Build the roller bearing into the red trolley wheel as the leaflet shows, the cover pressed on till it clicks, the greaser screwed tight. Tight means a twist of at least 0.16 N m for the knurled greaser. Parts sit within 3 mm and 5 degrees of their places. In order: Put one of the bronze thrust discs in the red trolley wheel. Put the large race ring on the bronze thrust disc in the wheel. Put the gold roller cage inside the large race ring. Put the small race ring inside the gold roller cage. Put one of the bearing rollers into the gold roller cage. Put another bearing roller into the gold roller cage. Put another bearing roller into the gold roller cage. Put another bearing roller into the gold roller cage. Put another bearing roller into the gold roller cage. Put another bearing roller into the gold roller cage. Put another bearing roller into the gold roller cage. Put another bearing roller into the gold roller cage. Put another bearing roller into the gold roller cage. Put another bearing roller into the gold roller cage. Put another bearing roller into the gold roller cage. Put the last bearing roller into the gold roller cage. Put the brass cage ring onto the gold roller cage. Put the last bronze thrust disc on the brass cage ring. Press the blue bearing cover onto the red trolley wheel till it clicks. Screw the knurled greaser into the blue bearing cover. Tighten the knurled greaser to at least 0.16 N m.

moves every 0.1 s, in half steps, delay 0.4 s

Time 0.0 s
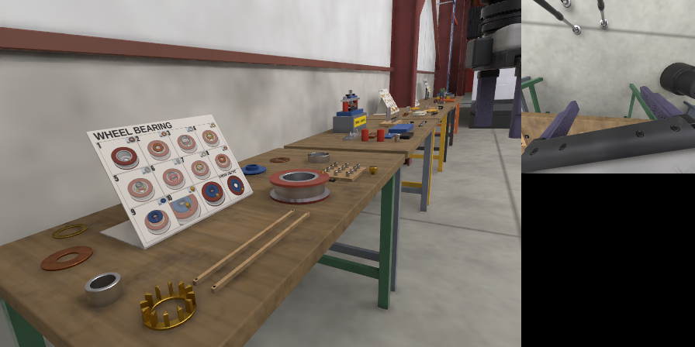C515 R583522360501600500471500404110e621498286

hold
B502499499
B507495496
B515489493
B524483489
B531478486
B537474483
B542470480
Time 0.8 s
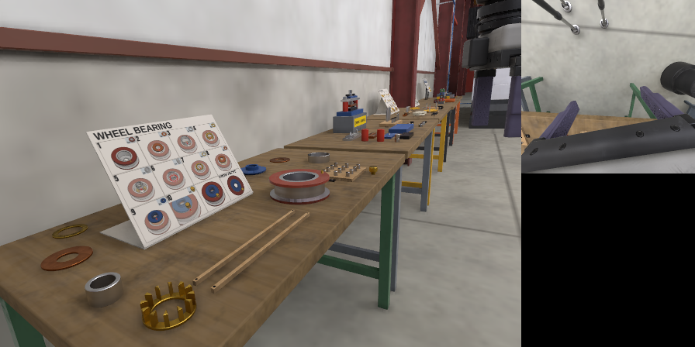C515 R582522362501600500470501405110e620498288

B547466477
B551462475
B555460474
B557459473
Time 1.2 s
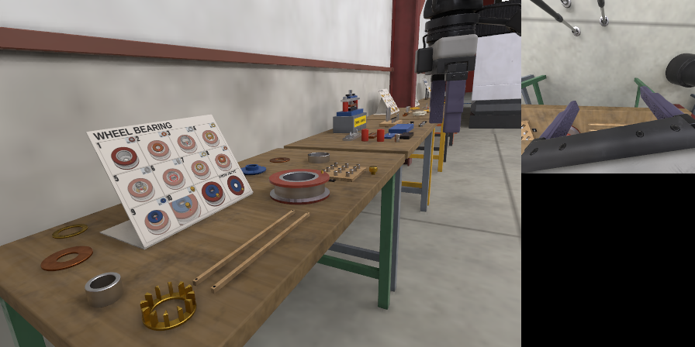C515 R572522382501600500466501406110e608498303

B558458472
B558458472
B557459473
B555460474
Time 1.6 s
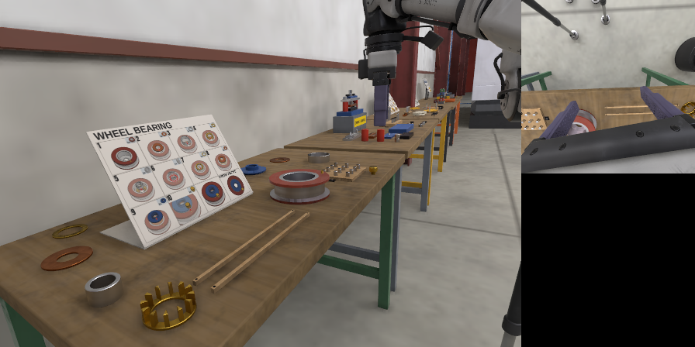C515 R559522414501600500459500409110e590498332

B551462475
B547465477
B543469479
B538473482
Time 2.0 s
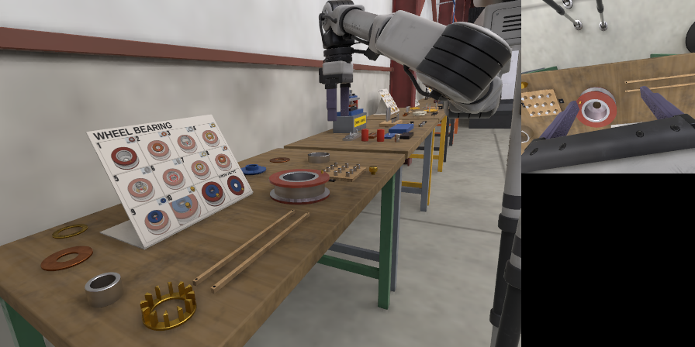C515 R546522451501600500452500412110e571498367

B531478485
B524483489
B517489492
B509494496
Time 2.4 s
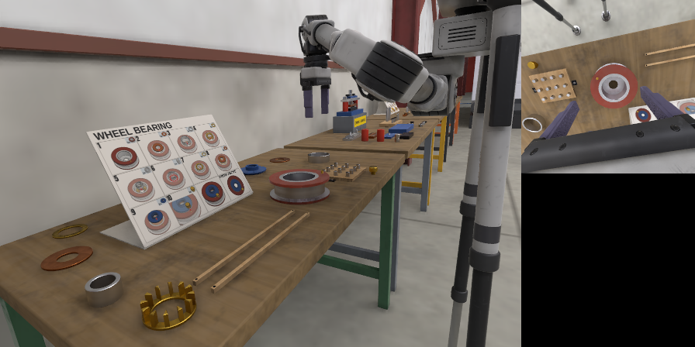C515 R539522482501600500446500416110e557498397

hold
hold
hold
hold
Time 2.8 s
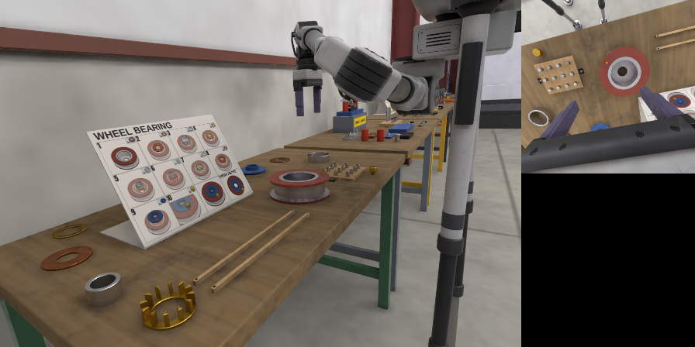C515 R536522496501600500443500418110e551498413

hold
hold
hold
R496506519500500500460e498476509
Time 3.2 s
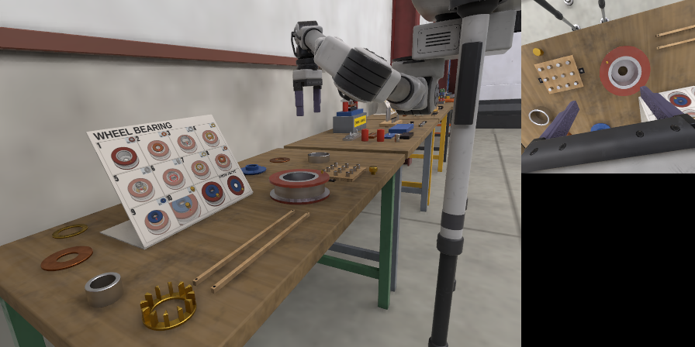C515 R536522496501600500443500418110e551498414

R492514542500500500460e494452520
R488524572500500500460e484428540
R482530593e462438565
R478532604
R479534608502500502460
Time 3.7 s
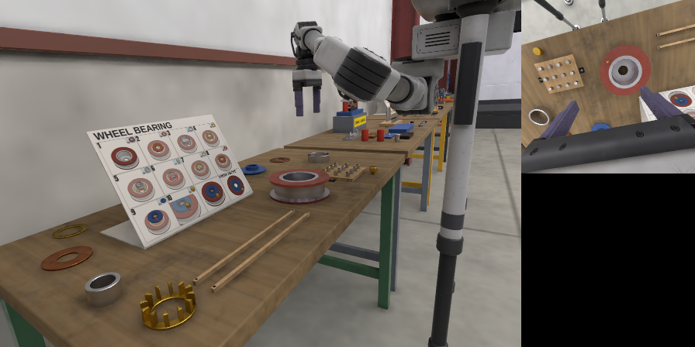C515 R536523498501600500443501418110e550496415

R481534608502500502460
R481534608502500502460e439518600
R480534610502500502460
R480534610502500502469
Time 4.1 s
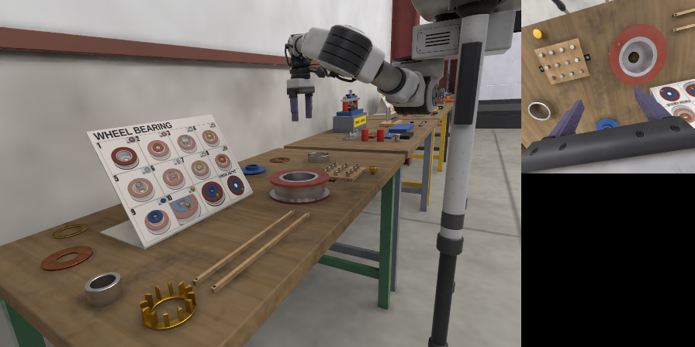C515 R533528515502600499443500418083e543485428

R481534608
R481534608
R479534608
R480534610
